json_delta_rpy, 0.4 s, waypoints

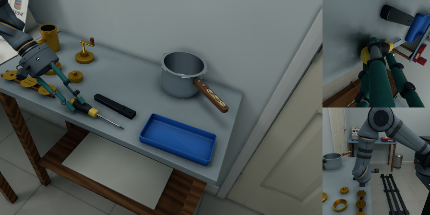R 505 -145 31, -2 -75 -66, 85 -36 38, 37. Base. Camera 71 -584 592, 68 23 -69, 41 -91 10

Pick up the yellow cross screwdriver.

{"arm": {"position": {"x": -2.6, "y": -6.4, "z": 46.7}, "rotation": {"roll": 15.2, "pitch": -0.1, "yaw": -0.5}, "grip": 0.00}}
